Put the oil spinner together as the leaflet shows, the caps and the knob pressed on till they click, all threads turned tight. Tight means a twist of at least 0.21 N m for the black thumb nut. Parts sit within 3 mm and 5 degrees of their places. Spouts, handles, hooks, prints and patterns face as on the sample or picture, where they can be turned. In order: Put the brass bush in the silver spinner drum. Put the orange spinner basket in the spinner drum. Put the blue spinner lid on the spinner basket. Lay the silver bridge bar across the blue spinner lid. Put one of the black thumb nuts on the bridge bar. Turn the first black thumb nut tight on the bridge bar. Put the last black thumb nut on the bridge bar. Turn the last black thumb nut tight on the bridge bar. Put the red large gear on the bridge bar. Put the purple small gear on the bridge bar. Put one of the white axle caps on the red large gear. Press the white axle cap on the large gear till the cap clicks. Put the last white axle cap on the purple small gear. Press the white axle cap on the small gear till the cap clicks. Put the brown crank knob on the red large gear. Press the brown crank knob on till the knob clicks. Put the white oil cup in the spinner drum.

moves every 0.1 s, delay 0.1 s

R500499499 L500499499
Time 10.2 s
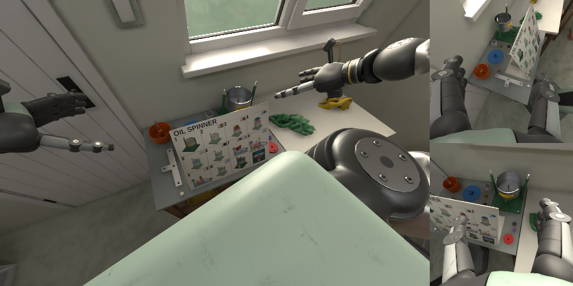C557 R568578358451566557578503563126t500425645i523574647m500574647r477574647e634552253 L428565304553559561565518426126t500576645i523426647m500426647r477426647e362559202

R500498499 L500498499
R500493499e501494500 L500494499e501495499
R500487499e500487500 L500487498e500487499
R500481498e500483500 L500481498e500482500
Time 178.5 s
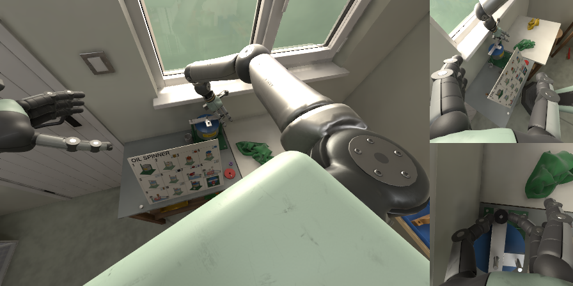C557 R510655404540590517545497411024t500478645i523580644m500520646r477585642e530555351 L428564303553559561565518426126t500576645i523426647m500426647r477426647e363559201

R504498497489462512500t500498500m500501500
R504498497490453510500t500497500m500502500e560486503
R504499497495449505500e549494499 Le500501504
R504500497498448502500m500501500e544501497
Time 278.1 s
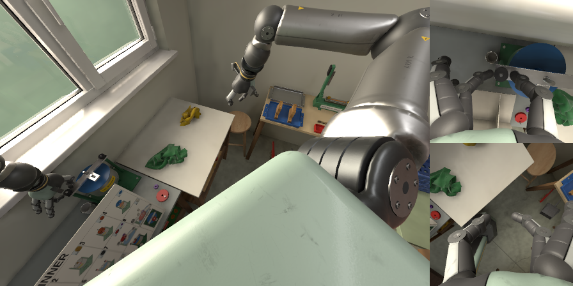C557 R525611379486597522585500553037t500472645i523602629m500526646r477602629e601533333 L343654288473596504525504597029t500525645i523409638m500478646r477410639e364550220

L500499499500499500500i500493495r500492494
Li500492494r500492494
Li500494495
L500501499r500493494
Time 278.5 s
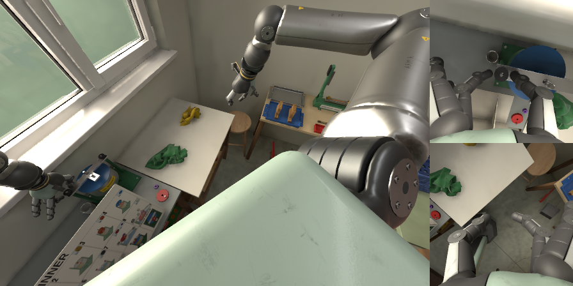C557 R525611379486597522585500553037t500472645i523602629m500526646r477602629e601533333 L343654288473596503524504597030t500525645i523401632m500477646r477403634e364550221

L500502499i500497498
L501503499
L501503499
L500499499r500499499
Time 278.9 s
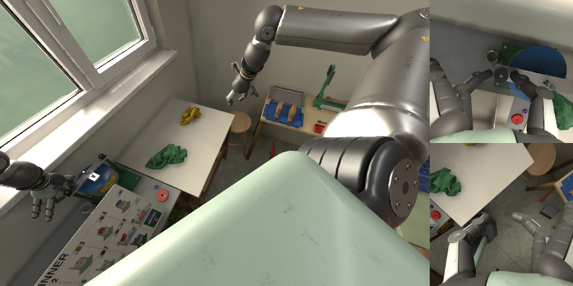C557 R525611379486597522585500553037t500472645i523602629m500526646r477602629e601533333 L343655288473596503524503597030t500524644i523398630m500477646r477398630e364551221

L500499498t500501501i500499499
hold
Li500498498
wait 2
L502499499501500501500t500499500
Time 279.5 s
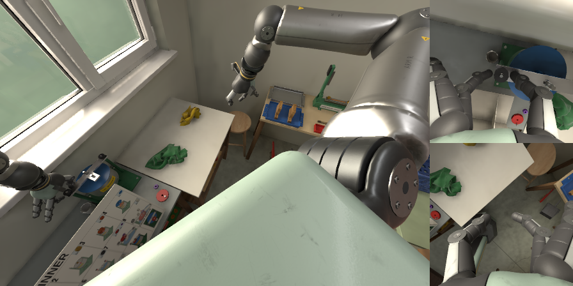C557 R525611379486597522585500553037t500472645i523602629m500526646r477602629e601533333 L343655288473596503524504597030t500525645i523399631m500477646r477397629e364551221

L502499498t500496500i500498498m500503500
Lt500495500m500504500
L501499499500502500500t500495500
L501499499500503500500t500501500m500504501
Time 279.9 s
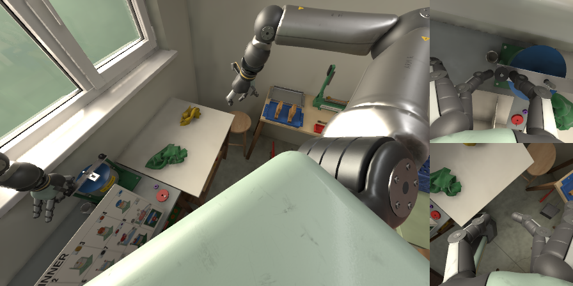C557 R525611379486597522585500553037t500472645i523602629m500526646r477602629e601533333 L344655288472596504525503597026t500523645i523400631m500479646r477397629e364551220

L500499499500505500500t500496499i500498498m500506499
L500499498500510500500t500487495i500501500m500519492r500504503
L501499498500514500500t500477490i500504503m500531484r500506505
L500499498500516500500t500475489i500506505m500533482r500506505
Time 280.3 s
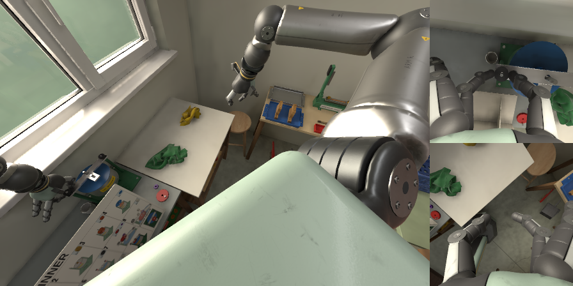C557 R525611379486597522585500553037t500472645i523602629m500526646r477602629e601533333 L344655288473596508538503592021t500521645i523403634m500481646r477401632e363550217

L501498498500517500500i500505504m500533483r500506505
L501498498500517501500i500503502r500506505
L500498498501517502500i500503502r500507505
L500498498503517503500r500507504
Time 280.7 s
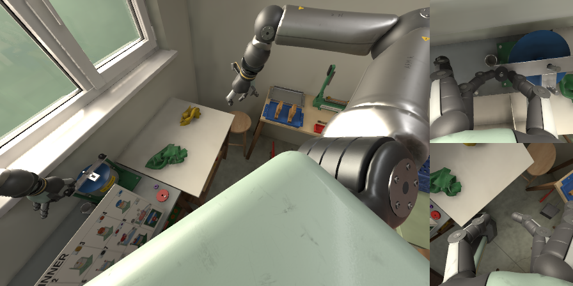C557 R525611379486597522585500553037t500472645i523602629m500526646r477602629e601533333 L344655287475596514558504582019t500520644i523409639m500482645r477406637e363550213

L501498498504515504500i500503502r500505503
L501498498503511504500i500503502r500506504
L501498498503507503500r500507504
L500498499503506502500
